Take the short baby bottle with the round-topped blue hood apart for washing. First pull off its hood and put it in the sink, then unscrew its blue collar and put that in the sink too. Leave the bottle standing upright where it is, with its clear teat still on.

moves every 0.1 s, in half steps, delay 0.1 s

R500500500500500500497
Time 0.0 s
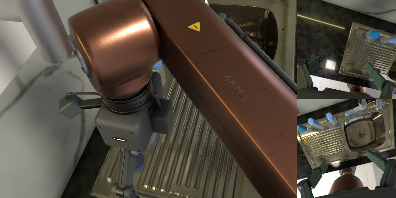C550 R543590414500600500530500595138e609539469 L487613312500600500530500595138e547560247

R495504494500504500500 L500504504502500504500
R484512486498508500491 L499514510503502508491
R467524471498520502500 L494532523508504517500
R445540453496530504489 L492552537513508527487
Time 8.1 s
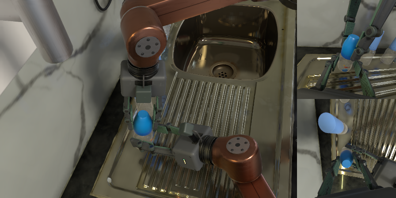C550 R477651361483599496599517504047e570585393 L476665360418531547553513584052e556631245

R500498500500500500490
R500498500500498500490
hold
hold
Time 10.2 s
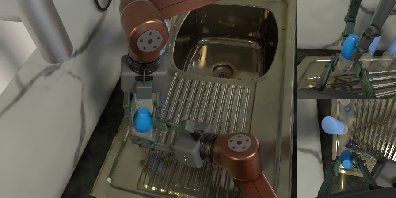C550 R478648362483598496598517504046e570581397 L477662360417529548553512584052e556631245

R504474498
R504472498
R504472498
R504470500
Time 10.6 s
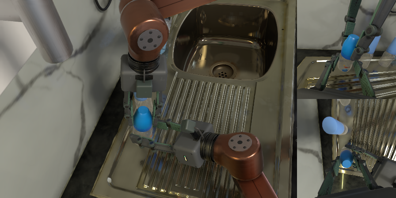C550 R478647362483598497598517504046e570581397 L477661360417528548552512584052e557631246

R506468499
R506464499
R506458499
R506454499
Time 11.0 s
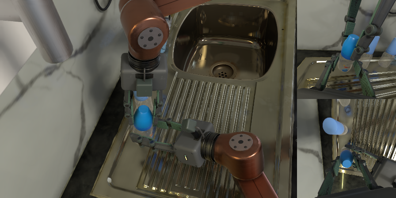C550 R478646362483598497598517504046e570580398 L477661361417527548552512584052e557631245

R506450497
R508446497
hold
hold
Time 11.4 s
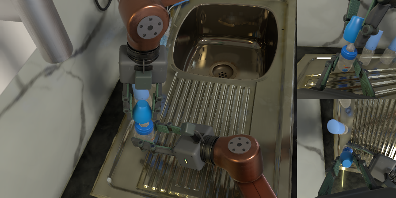C550 R478639362483598496598518504046e570576399 L477665360417530547553512584052e557632245

hold
hold
hold
hold
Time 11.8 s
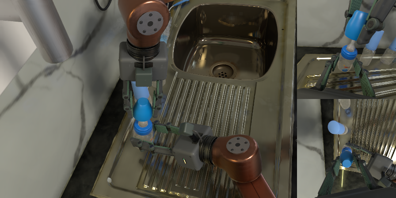C550 R479639362483598496598517504046e570575399 L476665360417531547553512584052e557632246

L502498500
R500500502
R507500507500502500500
R516500518500506500500
R534504539500512498500
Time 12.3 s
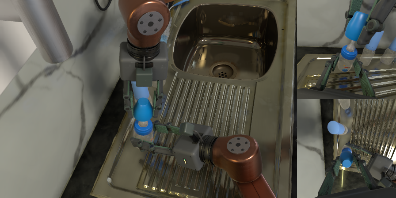C550 R479639362483599496598517504046e570575400 L477665360417531547553512584052e557632246

R559508564498518496500
R579510586497524494500
R595512603495530494500e539444661 Le500500500
R604514612495532492500 L496500500500500498500
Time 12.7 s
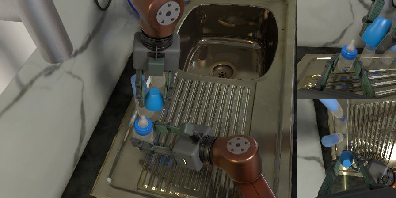C550 R487640372484599497599516494046e571569416 L476665360417531547553512584052e557632246

R608516615497534492500 L486504497501500494500
R610516615497534490500 L477506494503500490500
R610516615497534490500 L469510493503500486500
R608516615497534490500 L467512491502500484500e486474501
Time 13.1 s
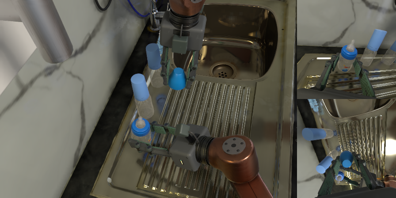C550 R501643387485599498597514479046e579561440 L475666360418532548553510584052e556631246

R608516615497532492500 L467512493502500484500e484474502
R606516616497532492500 L467514491504500483500e486474501
R606516616497534492500 L469512493504500483500
R606516616497534492500e592482593 L475508495503500488500
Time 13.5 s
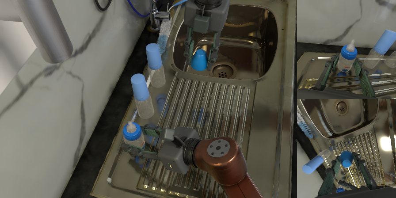C550 R519645407489599499591510460046e590557459 L469668358422539549554504584052e554627246

R606518616497534492500 L483504496501500492500
R604520612497534492500 L494502499500500496520
R599526606497534490500
R593534599497534490500
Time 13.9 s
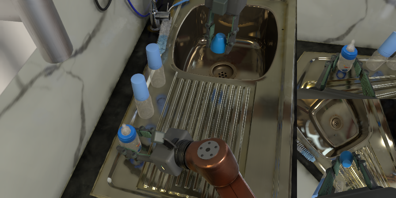C550 R535648425492600499583506444046e605555474 L466669358424542549554500584056e553625246

R584546592497534492500
R577558583499534492500e565512544 L498502500500500498503
R566568572499532494500 L498508500497500494500
R558580560497532492500 L496514500495500490500
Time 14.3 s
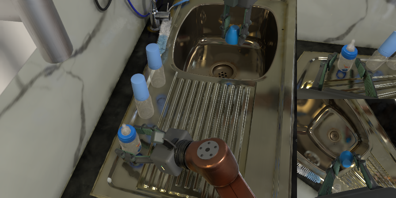C550 R548655439496600498571502430046e618557483 L466669358424543549554500584071e553625246

R547592549497532494500 L496518500491500487500
R539606542497534494500 L496516498
R530616533497534494500 L498512498493500493500
R522628522497534494500 L498506498498500496460
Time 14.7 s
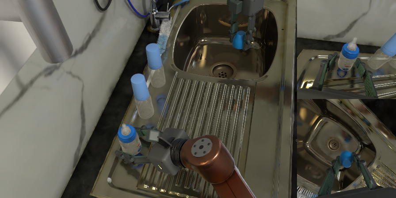C550 R555670448499600497558499418046e622562487 L466672358427549547554500584071e550622248

R513638513497534494500e465568496 L500502498500500498460
R507646507500530496500e455576489 L504498502500500500460
R502652504500524498500e450580483 L512494503499500506460
R502650502500516498500 L521492504497500510460
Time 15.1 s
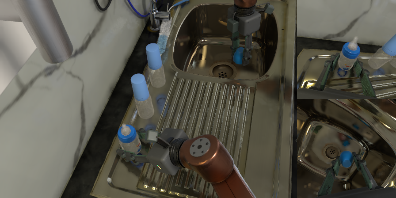C550 R557691450502600496543496410046e618572487 L466672358427550547554500584053e550621248

R502646500 L529488507495500515490
R502626500 L533486507496500517490
R500600500 L535484508496500519490
R500572500 L535484506498500518500
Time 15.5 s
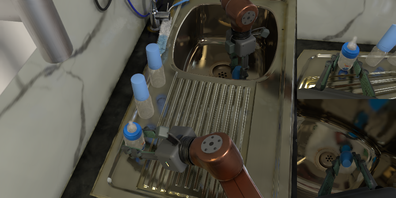C550 R557711450503600496538495408046e611586484 L469671359424546546554505584052e551623247

R500552500 L533486507498500516500
R500534498 L525486505499500512500
L517492504
R500508500
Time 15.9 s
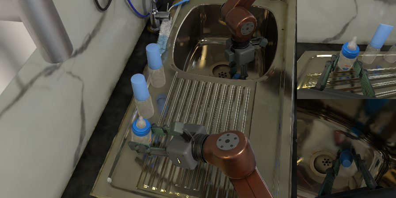C550 R557722450503600496538495408046e609593483 L475668360420540545553512584052e553627247

L504498500500500502500
hold
hold
hold
R500504500500500502509
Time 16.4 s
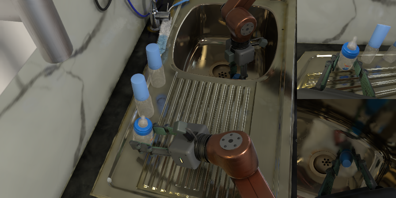C550 R557722450503600496538495408046e609594483 L475668360420539545553512584052e554627247

hold
R500504500500500500516
hold
hold
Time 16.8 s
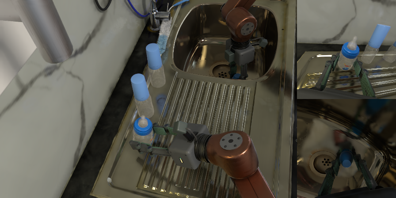C550 R557722450502600496538495408049e609594483 L475668360420539545553512584052e554627247

hold
hold
hold
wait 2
R502486500
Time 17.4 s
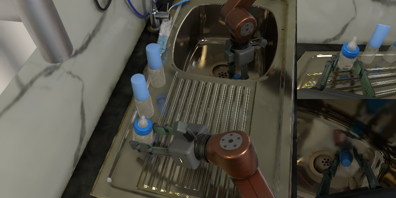C550 R557722450502600496538495408061e609594482 L475668360420539545553512584052e554627247

R502468500
R502432500
R500400500500502502500 L500498500
R500374500500510502500e530414519
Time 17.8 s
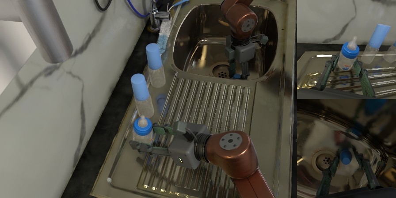C550 R557716450502600496538495408062e610591483 L475668360420539545553512584052e554627247

R500360500498520500500e540402520
R502352500498528500500
R502350498496534500500
R500352496496536500500
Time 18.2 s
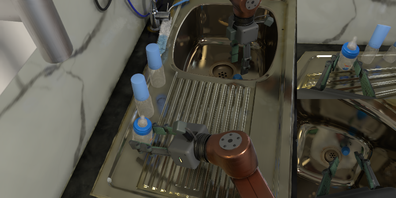C550 R557695450500600495528495404062e615577487 L475668360420539545553512584052e554627247

R497356492496536500500
R492364485498536500500
R486370477498536500500
R480382466498536500500e509442487
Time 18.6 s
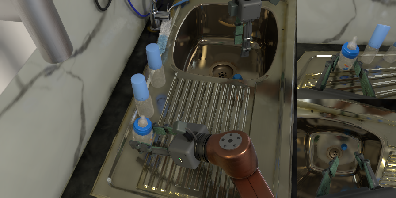C550 R557676449498600494511494401062e623565489 L475668360420539545553512584052e554627247

R473392456496536500503e498446482
R466404443496536502500
R459414434496536502500
R452426423498536502500
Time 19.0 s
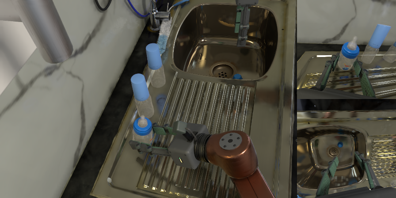C550 R552656442496600492490492401065e624556487 L475668360420539545553512584052e553627247

R445436415498536502500
R438448404498536502500
R431458395496536502500
R426466385496536502500e412476427
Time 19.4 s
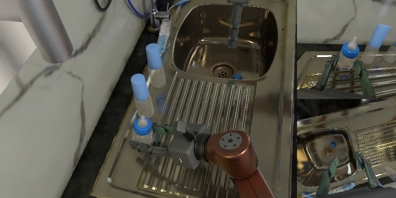C550 R544647429493599492471491405065e617551481 L475668360420539545553512584052e553627247

R423472377496536502500e409478417
R421476373496536502500e408478407
R420478371496536502500e412486405
R418478372496536504500
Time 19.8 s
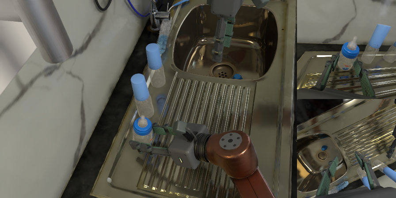C550 R534643412492599492455489411065e603548468 L475668360420539545553512584052e553627247

R421478373496538504503
R421478373498536504500
R421478373498536504500
R417480376496536504500
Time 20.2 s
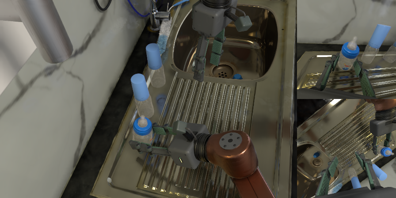C550 R520639390489599493437487424068e590547452 L475668360420539545553512584052e553627247

R413480380496536504500
R407480393496536504500
R400482408496538504500
R388484427496538504500
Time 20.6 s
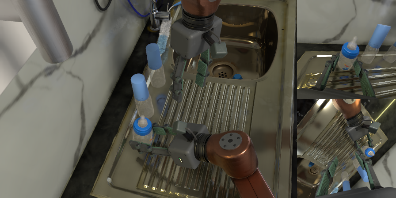C550 R506636372486599494423486438068e580549433 L475668360420539545553512584052e553627247

R378488446496536504500
R380502464498532504500
R391518479498526504497
R418542486498520504500
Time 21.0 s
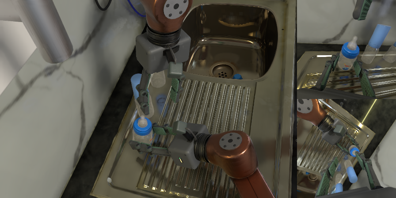C550 R490634364485599495414485452068e573558413 L475668360420539545553512584052e553627247

R441562494498512504496
R462576498
R474582501
R482574500
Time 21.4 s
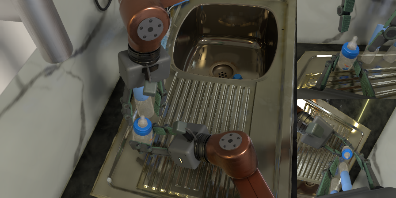C550 R479642361484599496410483460064e570574399 L475668360420539545553512584052e553627247

R488560499
R494536499
hold
R498506500
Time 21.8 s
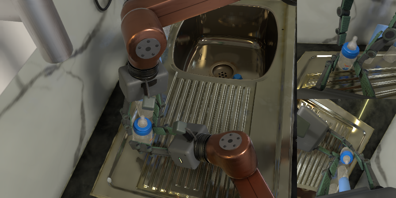C550 R477653361483598496410483460064e570584394 L475668360420539545553512584052e553627247

R500502500500500500460
R500502500500500500460
R500500500500500500460
R500500502500500500460
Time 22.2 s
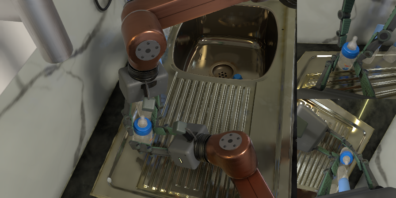C550 R476653361483598496410483460052e570585393 L475668360420539545553512584052e553627247

R500498500500500500460
R500498500500500500490
R502500500500500500490
R502500500500500500490
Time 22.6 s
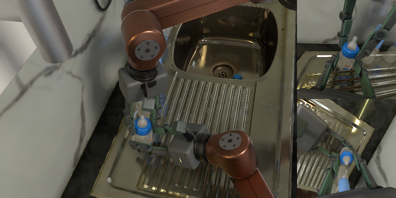C550 R476653361483598496410483460047e570586392 L475668360420539545553512584052e553627247

hold
hold
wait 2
R500498500504476502500
R500498500510448503500
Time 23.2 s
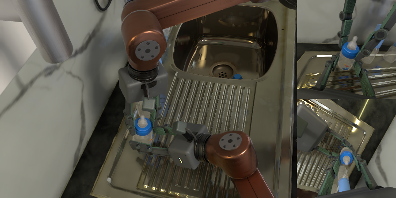C550 R477653361483598496410483460047e570586393 L475668360420539545553512584052e553627247

R500498502517410504500
R500500500521384504500
R500498500523368506500 L502500500498506500500
R500498500523360506500 L502500500
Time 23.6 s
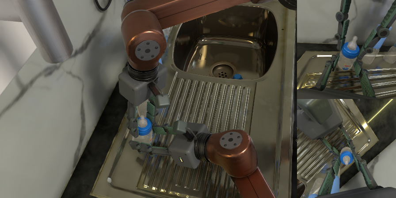C550 R476653361483598496430485430047e570586392 L475668360419538544552512585052e553628248

R500498500525358505500
R500498500525358505500
R500498500525360505500
R500498500523360508500
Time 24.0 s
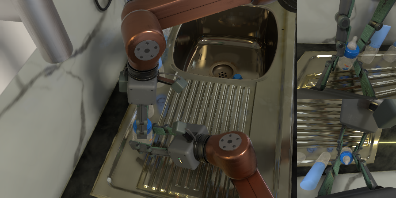C550 R477653361483599496497495400047e570587391 L475668360420539546554512583052e554627247

R500498500523360506500
R500498502523358506500
R500498500525358505500
R500498498525358507500
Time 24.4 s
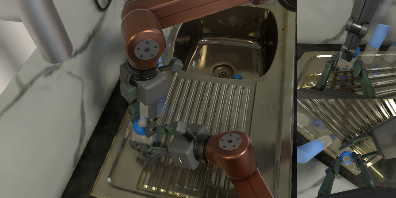C550 R477653361484599496572509432047e570586392 L475668360420539546554513583052e554627247

R500498498525358507500
R500498500523358506500
R500498500523358506500
R500498500523360506500
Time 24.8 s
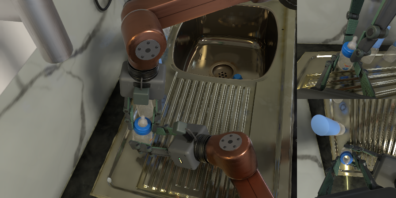C550 R477653361483599496599517501047e570585393 L475668360420538546554513583052e554627247

R500498498523360506500
R500498500523358506500
R500498500523358506500
R500498500523360506500
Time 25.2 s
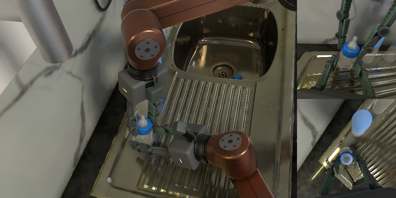C550 R477653361483599496570514570047e570586392 L475668360420539546554513583052e554627247

R500498500521376506500
R500498500517396504513
R500498500510430503500
hold
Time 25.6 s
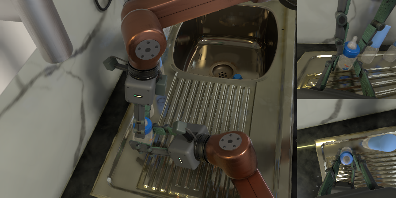C550 R477653361483598496513506599047e570585393 L475668360420539546554513583052e553627247

R500498500502484502500
hold
L500498500500498500500
R502500500500504500500
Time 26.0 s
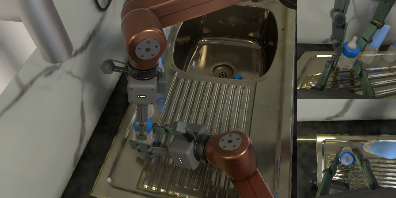C550 R476652361483598496502504600060e570585393 L475668360420539546554513583052e553627247

R502500500496526498500
R502500500490554497500
R502500500483590496500
R502500500479618496500
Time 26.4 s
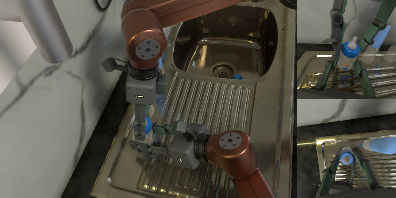C550 R477652361483598496517507598060e570585393 L475668360420539545553513584052e553627247

R500500502477636494500
R500498502475644495500
R500498502475648495500
R500498500475648495500
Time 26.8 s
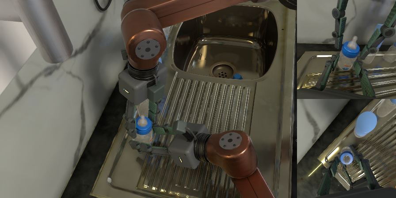C550 R477653361483598496577516562060e570585393 L475668360420539545553513584052e553627247

R500498500475648495500
R502500500475648495500
R502500500475648495500
R500500500473648495500
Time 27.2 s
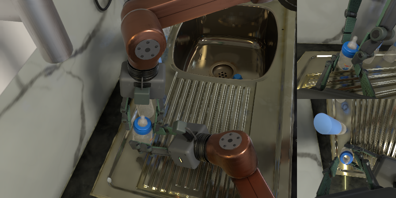C550 R477653361483599496598516487060e570586392 L475668360420539545553513584052e553627247

R500498500473648495500
R500498500473648495500
R502498500475648495500
R502500500475648495500e498494504
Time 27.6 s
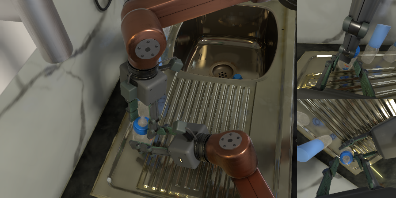C550 R477653361483598496559507420060e570585393 L475668360420539545553513584052e553627247

R502498500475650495500
R500500500475650495500
R500498502475650495500
R500500500475646495500
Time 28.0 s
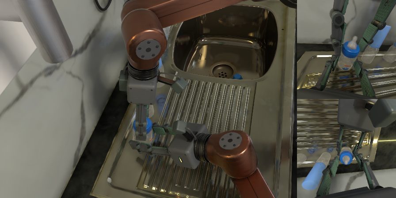C550 R476652361483598496484493402060e570585393 L475668360420539545553513584052e553627247

R502500500477630494500
R502500500481608496500
R502498500488572497500e501492510
R500498502492540499500
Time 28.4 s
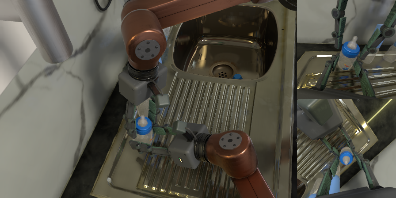C550 R477653361483598496430485430060e570586392 L475668360420539545553513584052e553627247

R500498502
R502500502498506500460
R500500500500502500460
R500500500500500500460
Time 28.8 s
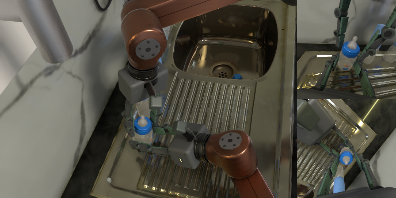C550 R477652361483598496418484444056e570584394 L475668360420539545553513584052e553627247

R502500500500500500460
R502500500500500500460
R502498500500500500490
R500498500500500500490
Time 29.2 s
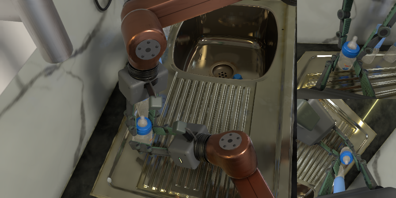C550 R477653361483598496418484445047e570584394 L475668360420539545553512584052e553627247

R500500500500500500490
R500500500500496500500
R500500500504474502500
R502498500508444503500
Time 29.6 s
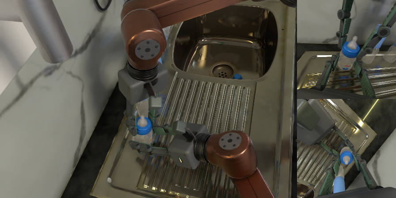C550 R477652361483598496419484444046e570585393 L475668360420539545553512584052e553627247

R502498500515408505500
R500498500521382504500
R500498500523364506500
R500500500525356505500
